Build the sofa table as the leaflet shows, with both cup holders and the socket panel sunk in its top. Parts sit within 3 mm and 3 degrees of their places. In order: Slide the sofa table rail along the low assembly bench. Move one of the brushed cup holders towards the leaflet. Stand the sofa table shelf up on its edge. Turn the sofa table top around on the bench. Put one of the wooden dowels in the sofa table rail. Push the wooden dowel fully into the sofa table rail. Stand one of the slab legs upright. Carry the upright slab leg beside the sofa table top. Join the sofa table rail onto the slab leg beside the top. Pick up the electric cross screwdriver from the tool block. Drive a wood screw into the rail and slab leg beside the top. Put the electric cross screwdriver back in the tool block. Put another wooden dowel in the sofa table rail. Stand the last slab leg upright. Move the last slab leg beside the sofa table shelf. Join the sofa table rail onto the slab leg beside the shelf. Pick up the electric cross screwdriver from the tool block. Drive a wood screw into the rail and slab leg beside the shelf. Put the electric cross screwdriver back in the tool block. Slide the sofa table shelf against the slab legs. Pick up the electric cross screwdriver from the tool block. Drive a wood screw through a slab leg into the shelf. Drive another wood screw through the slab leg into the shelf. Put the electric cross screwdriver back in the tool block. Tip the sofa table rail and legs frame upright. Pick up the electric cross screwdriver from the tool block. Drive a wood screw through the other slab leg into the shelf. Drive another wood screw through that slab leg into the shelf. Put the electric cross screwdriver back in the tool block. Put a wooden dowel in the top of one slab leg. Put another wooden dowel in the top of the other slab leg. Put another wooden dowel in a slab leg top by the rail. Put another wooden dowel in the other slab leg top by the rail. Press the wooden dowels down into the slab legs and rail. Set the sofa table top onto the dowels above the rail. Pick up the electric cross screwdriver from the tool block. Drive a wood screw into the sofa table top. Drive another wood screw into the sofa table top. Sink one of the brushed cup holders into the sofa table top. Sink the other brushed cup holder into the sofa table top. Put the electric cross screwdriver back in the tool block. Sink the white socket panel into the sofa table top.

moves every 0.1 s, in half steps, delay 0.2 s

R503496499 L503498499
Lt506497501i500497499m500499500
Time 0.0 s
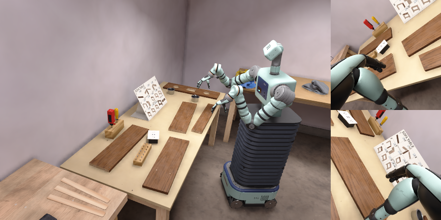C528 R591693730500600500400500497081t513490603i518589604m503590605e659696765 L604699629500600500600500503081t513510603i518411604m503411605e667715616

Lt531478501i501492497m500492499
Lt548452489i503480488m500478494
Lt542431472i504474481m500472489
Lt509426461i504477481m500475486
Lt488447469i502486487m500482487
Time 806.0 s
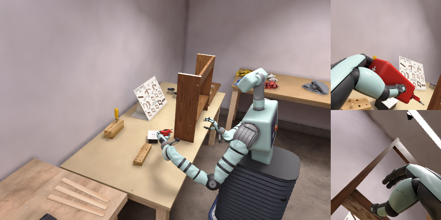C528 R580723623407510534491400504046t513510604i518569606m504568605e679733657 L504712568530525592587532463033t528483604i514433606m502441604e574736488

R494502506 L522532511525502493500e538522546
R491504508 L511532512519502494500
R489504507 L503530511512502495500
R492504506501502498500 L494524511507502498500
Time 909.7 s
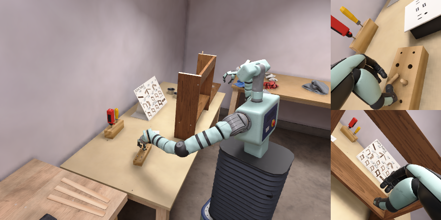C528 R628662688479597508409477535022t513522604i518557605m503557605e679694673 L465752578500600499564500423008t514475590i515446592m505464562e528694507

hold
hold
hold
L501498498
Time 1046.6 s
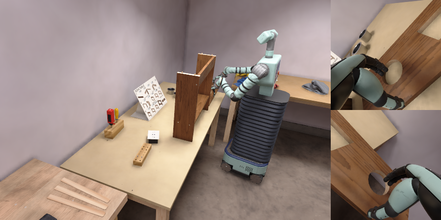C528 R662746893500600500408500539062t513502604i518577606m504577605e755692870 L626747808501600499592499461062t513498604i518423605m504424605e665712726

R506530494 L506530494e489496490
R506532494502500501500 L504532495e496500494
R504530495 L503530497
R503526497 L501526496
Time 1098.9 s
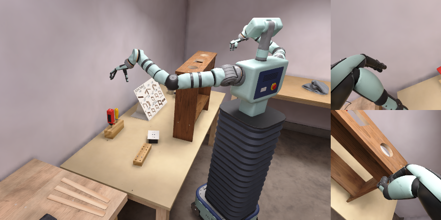C528 R640611727501600500407500538000t529554586i517535554m505534553e719602692 L428630601486599501599514494081t513510603i518414605m504411605e512613552

B498509489
B499510488
B499510488
B498510488
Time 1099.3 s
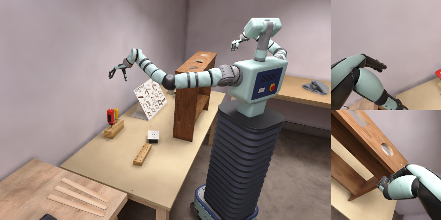C528 R642610724501600500409501541000t529554586i517535554m505534553e720602687 L426631604486599501599514491081t513510603i518414605m504411605e508613553

B498510487
B499510487
B499511488
B498511488
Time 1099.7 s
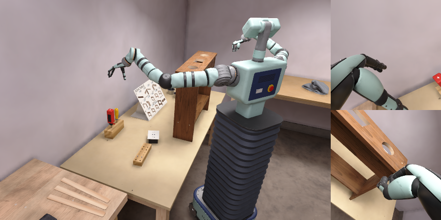C528 R644611721501600500410501544000t529554586i517535554m505534553e720602681 L423631610486599502598514487081t513510603i518414605m504411605e503613555

B498510488
B499509488
B499509489
B499509490
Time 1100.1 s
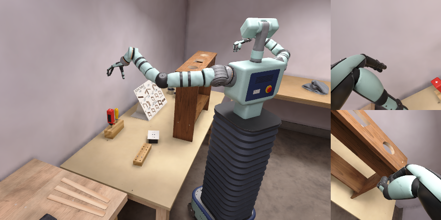C528 R645610718501600500412501548000t529554586i517535554m505534553e720602675 L420631615486599502598514483081t513510603i518414605m504411605e498613558

B499509490
B499508490
B499507491
B499506492
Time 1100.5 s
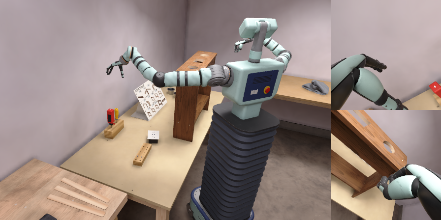C528 R647611715501600500414501551000t529554586i517535554m505534553e720602669 L419631620486599503597514480081t513510603i518414605m504411605e494613560

B499506493
B499505494
B499504495
B500503496
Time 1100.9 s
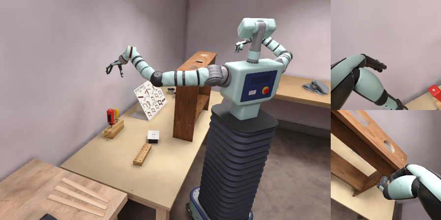C528 R648611713501600500415501553000t529554586i517535554m505534553e720602665 L417631623486599503596514478081t513510603i518414605m504411605e491613561

B500502497
B500502499
hold
hold
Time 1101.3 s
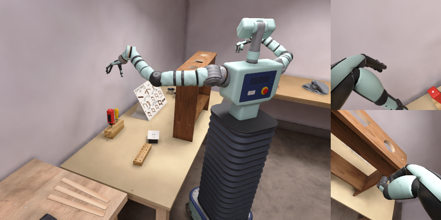C528 R648611712501600500416501554000t529554586i517535554m505534553e720602663 L417631625487599503596514476081t513510603i518414605m504411605e490613563

hold
hold
hold
hold
hold
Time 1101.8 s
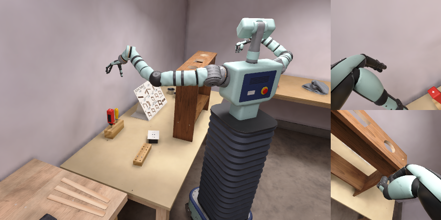C528 R648611712501600500416501554000t529554586i517535554m505534553e719602663 L416631625486599503596514477081t513510603i518414605m504411605e490613562

hold
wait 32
R503502499 L503500499
R503510499e503504499 L503510499e501516504
R501520498e505510497 L503520499e500530506
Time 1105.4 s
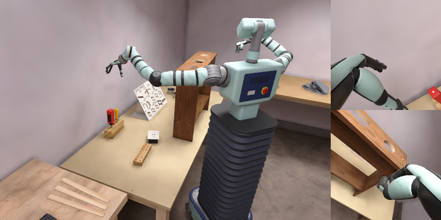C528 R648611712501600500416501554000t529554586i517535554m505534553e719602663 L417631625486599503596514477081t513510603i518414605m504411605e490613562

R503530499e503522499 L503530497e500542506
R503534499e505526497 L501534498e501544504
R501542498e505530497 L501542498e499546504
R503544499e504536499 L503542499e499548504
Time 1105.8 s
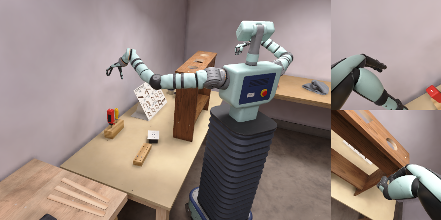C528 R648616712501600500416501554000t529554586i517535554m505534553e720604663 L417636625487599503596514477081t513510603i518414605m504411605e490619563

R503540499e502536501 L503536499e499544504
R503534497e501532503 L503532499e499540504
R503530497e499530502 L503530499e499536504
R503526499e499526504 L503528499e497534503
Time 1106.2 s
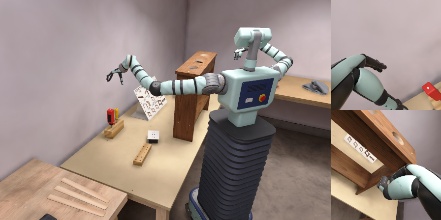C528 R648626712501600500416501554000t529554586i517535554m505534553e722612662 L416646625486599503596514477081t513510603i518414605m504411605e489630563

R503530499e499530504 L503530499e497538503
R501538498e501536504 L503538497498500499500e497544503
R501536498e501536504 L501536498e497544503
R503542499498500499500e501538504 L501540498e497548503
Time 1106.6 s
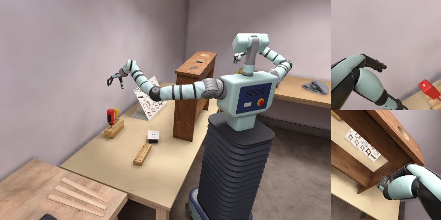C528 R648634712501600500416501554000t529554586i517535554m505534553e722619662 L417654625487599503596514477081t513510603i518414605m504411605e489638563

R503540499e501538504 L503538499e497546501
R503534499e501536504 L503534499e497542501
R503532499e501534503 L501530496e496540501
R501540498e503536503 L503538497e496544501
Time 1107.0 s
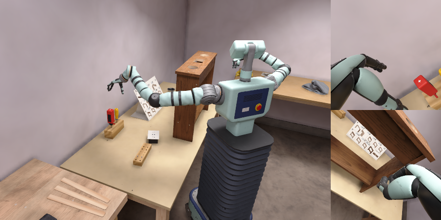C528 R648644713501600499416501554000t529554586i517535554m505534553e723627663 L416664625487599503596513476081t513510603i518414605m504411605e488649563

R501540498e503538503 L503540499e495546503
R503538499e503538503 L500538500e495546503
R503542499e503540503 L503540499e496548501
R503538499e503538505 L503538499e496544501
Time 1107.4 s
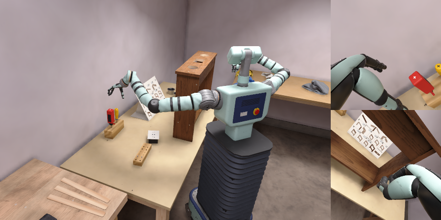C528 R648653713501600499416501554000t529554586i517535554m505534553e724634663 L416673625487599503596513476081t513510603i518414605m504411605e487658563

R503536497e501534503 L503536499e496540501
R503534497e501534503 L503532497e496540501
R501534496e501534504 L501532496e496540501
R501534498e501532503 L501532498e494540500
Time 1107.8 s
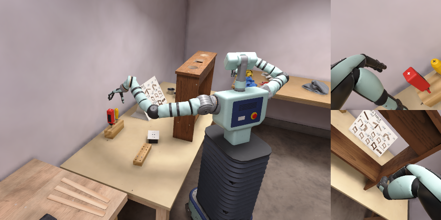C528 R648662713501600499416501554000t529554586i517535554m505534553e725642663 L416682625487599503596514476081t513510603i518414605m504411605e486668562

R503530499e501534503 L503530499e494540500
R503522497e501532504 L503522497e494536500
R504514495502500501500e501522503 L503512497502500501500e496524499
hold
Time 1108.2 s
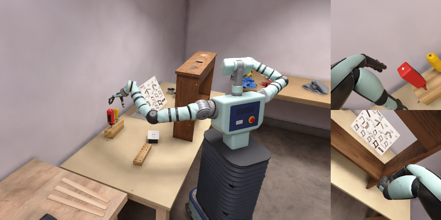C528 R648670713501600499416501554000t529554586i517535554m505534553e725649663 L416690625487599503596514476081t513510603i518414605m504411605e485677562

R504498495 L504496495
hold
hold
hold
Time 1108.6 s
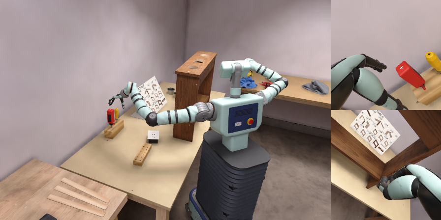C528 R648671712501600501416500554000t529554586i517535554m505534553e726651663 L417691625486599504596514477081t513510603i518414605m504411605e485680561

hold
hold
hold
L501498498t500498501i500499500m500501500
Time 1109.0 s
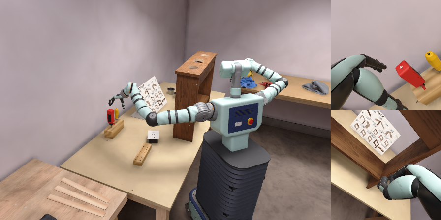C528 R648671712501600500416501554000t529554586i517535554m505534553e726652663 L417691625486599503596514477081t513510603i518414605m504411605e485680561

L492502504t499493501i500503500m500505500
L484506510500502500500
L469512519t500495501i500504500m500505500
L455518528500502500500m500504500
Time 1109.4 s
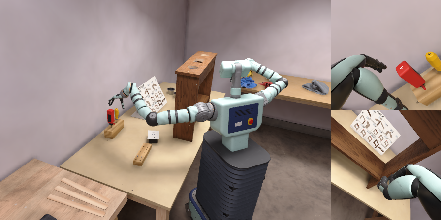C528 R648671712501600500416501554000t529554586i517535554m505534553e726652663 L416691625486599504596514477081t513510604i518414605m504411605e484680562

L452518531499504502500t500499501i500502500m500502500
L455518529t500486502i500511501m500506500
L464512522501502503500t500499500i500501500m500501500
L479506514t500492501i500506501m500505501
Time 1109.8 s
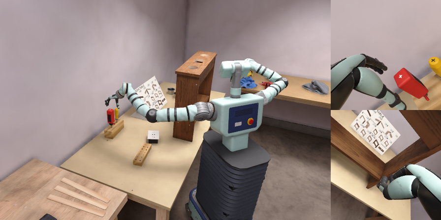C528 R648671712501600500416501554000t529554586i517535554m505534553e726652663 L407696631487599503596513474073t513503605i518419605m504418605e484679573

L492500506t500507498i500494499m500498500
hold
hold
L503498499500500500500
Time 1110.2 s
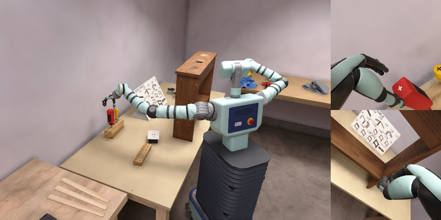C528 R648671712501600500416501554000t529554586i517535554m505534553e726651663 L401698635487599504595514473061t513497606i518424606m504421606e484677581

hold
hold
L503504499
L503514499
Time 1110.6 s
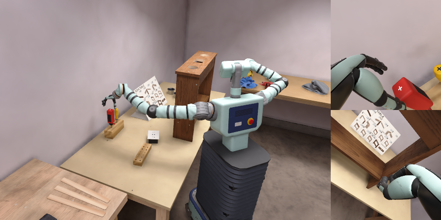C528 R648671712501600500416501554000t529554586i517535554m505534553e726652663 L401698635487599504595514473072t513503605i518419605m504419605e484677582

L503526499499502502500
L504536499
L504542499499502502500
L504542499
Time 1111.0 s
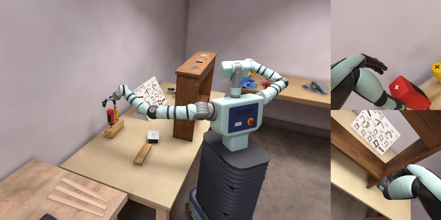C528 R648671712501600500416501554000t529554586i517535554m505534553e726652663 L401702635486599503595514473072t513503604i518419605m504419605e485679581

L504538499499502502500
L503532499
L503526497
L503520497
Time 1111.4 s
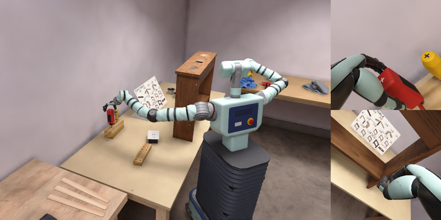C528 R648671712501600500416501554000t529554586i517535554m505534553e726652663 L401712635485599503595515471072t513503604i518419605m504419605e485684579

L503514499
L503508499
hold
hold
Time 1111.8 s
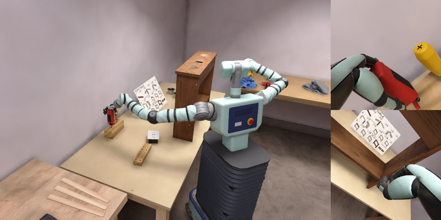C528 R648671712501600500416501554000t529554586i517535554m505534553e726652663 L401717635485599503594515471072t513503604i518419605m504419605e486686579

hold
Lt500495500i500506500m500505500
hold
Lt500495500i500505500m500505500
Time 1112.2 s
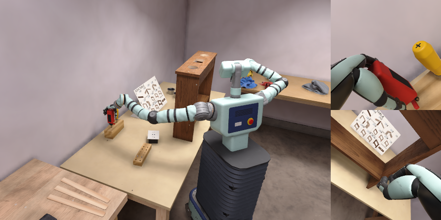C528 R648671712501600500416501554000t529554586i517535554m505534553e726652663 L401718635485599503594515471072t513503604i518419605m504419605e486687579

Lt500495500i500506500m500505500
Lt500495500i500506500m500505500
Lt500495500i500506500m500505500
Lt500496500i500505500m500505500
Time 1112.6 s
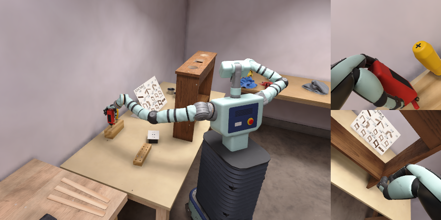C528 R648672712501600500416501554000t529554586i517535554m505534553e726652663 L401718635485599503594515471059t513497605i518426605m504425605e486687579

Lt500496500i501500500m500505500
Lt500496500i500498500m500505500
Lt500496500i500498500m500505500
Lt500496500m500505500
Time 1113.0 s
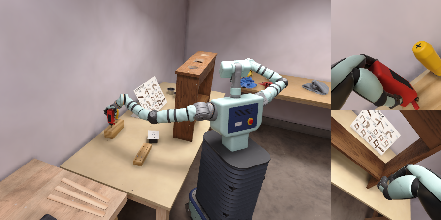C528 R648672712501600500416501554000t529554586i517535554m505534553e726652663 L401718635485599503594515471048t513492605i518432605m504431605e486687579

Lt500496500m500505500
Lt499500500i500501500m499500500
Lt500490499i500507500m500503499
Lt501480496i500514499m500506498
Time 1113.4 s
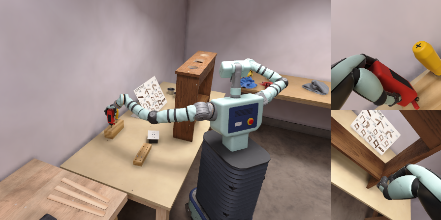C528 R648672712501600500416501554000t529554586i517535554m505534553e726652663 L401718635485599503594515471043t513489605i518430605m504436605e486687579

Lt502472493i499517497m500509497
Li499512498m500509497
Lt503471492i499513497m500512497
hold
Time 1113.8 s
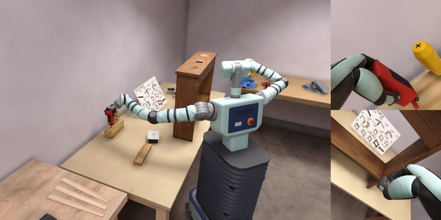C528 R648672712501600500416501554000t529554586i517535554m505534553e726652663 L401718635485599503595515471037t512486604i517437605m503437605e486687579

hold
hold
L501488498
L501478498
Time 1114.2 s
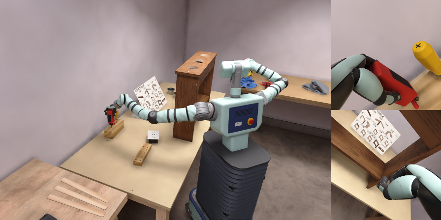C528 R648672712501600500416501554000t529554586i517535554m505534553e726652663 L401718635485599503595515471037t513486605i517437605m503437605e486686579

L503460499
L503446499
L503438497
L505438497
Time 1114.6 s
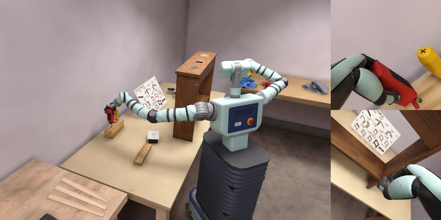C528 R647671712501600500416501554000t529554586i517535554m505534553e726652663 L401713635486599503595514471037t513487605i517437605m503437605e485685579

L514442494
L527446488
L545454479
L559464473t501471492
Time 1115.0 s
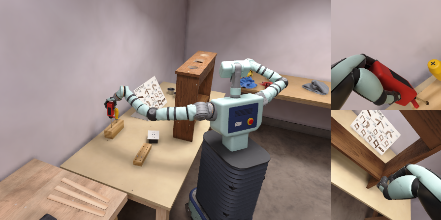C528 R648672712501600500416501554000t529554586i517535554m505534553e726652663 L403701635485599503595515471037t513486605i517437605m503437605e485681579

L554474475
L539482483e500496466
L522490490
L509494497499500497500
